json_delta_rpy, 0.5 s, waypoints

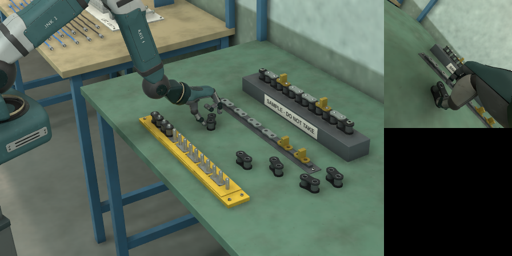R 632 -165 35, 31 -15 -94, 92 -21 34, 27, tips 15 17 124, 15 76 126, 7 44 74. Base. Camera -571 -1299 950, 61 62 -50, 69 -72 -5

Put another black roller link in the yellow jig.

{"arm": {"position": {"x": 24.2, "y": -28.0, "z": 0.6}, "rotation": {"roll": 0.0, "pitch": 0.1, "yaw": -1.7}, "thumb": {"thumb_x": -1.0, "thumb_y": 0.9, "thumb_z": 0.0}, "middle": {"middle_x": 0.0, "middle_y": 0.0, "middle_z": 0.1}}, "base": {"forward": -0.1, "left": 0.0, "turn_left": 0.0}}
